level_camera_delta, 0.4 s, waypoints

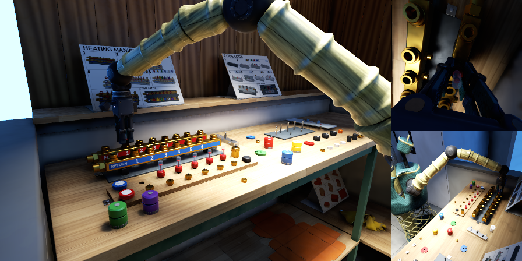R -263 235 824, 0 100 0, -57 0 82, 21. Base. Camera 1218, 0 25 97, 100 0 0

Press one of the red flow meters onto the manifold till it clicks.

R501514500500500500479 B500500500
